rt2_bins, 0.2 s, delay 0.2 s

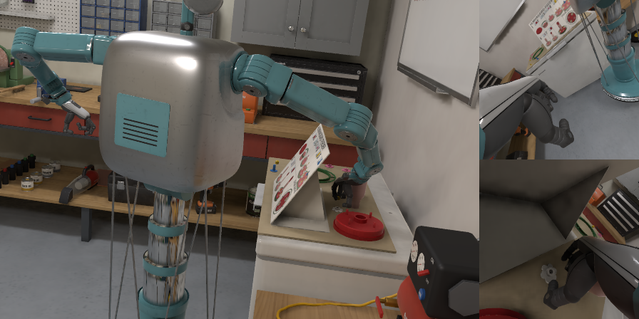R 451 -428 31, -3 3 -100, 70 71 0, 30, tips 16 15 107, 16 78 107, 6 43 74. L 164 542 134, 0 0 -100, -58 82 0, 26, tips 16 -19 107, 16 -75 108, 6 -44 75. Base. Camera -1243 -823 682, 86 41 -29, 46 -88 10

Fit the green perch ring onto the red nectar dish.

0 128 128 127 131 129 114 175 128 128 128 128 128 128 128 128 128 128 128 128 128 128 128 186 128 128 128 128 128 128 128 128 128 128 128 128
